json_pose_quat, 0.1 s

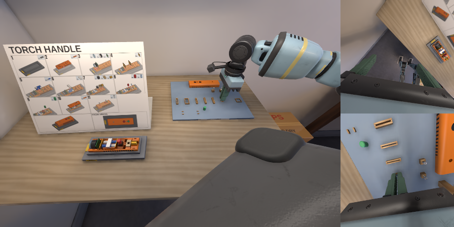R 446 -489 33, 0 0 -100, 84 -54 0, 5. L 469 288 265, 0 0 -100, 0 -100 0, 110. Base. Head -34 48. Camera 219 -44 411, 55 -38 -74, -56 -83 0
{"right": {"position": [0.446, -0.489, 0.033], "rotation": [0.000, 0.878, 0.479, 0.000], "gripper": 0.005}, "left": {"position": [0.469, 0.288, 0.265], "rotation": [0.000, 1.000, 0.000, 0.000], "gripper": 0.110}, "base": [0.000, 0.000, 0.000], "head": [-0.599, 0.840]}

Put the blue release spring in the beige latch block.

{"right": {"position": [0.447, -0.481, 0.053], "rotation": [0.000, 0.878, 0.479, 0.001], "gripper": 0.000}, "left": {"position": [0.469, 0.289, 0.265]}}
